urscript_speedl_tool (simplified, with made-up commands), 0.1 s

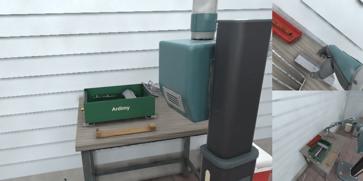R 300 421 1335, -13 99 1, -33 -5 94, 68, tips 15 5 125, 21 88 126, 4 89 125, -13 88 121, -27 89 109. Base. Camera 1284, -1 32 95, 100 3 0

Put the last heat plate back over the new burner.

speedl(in_tool([-0.077, 0.026, 0.025, 0.09, -0.10, 0.25]), a=5)
rq_move(75)
set_thumb([0.000, 0.000, 0.000])
set_index([0.000, 0.000, 0.000])
set_middle([0.000, 0.000, 0.000])
set_ring([0.000, 0.000, 0.000])
set_little([0.000, 0.000, 0.000])
set_base([0.000, 0.000, 0.00])
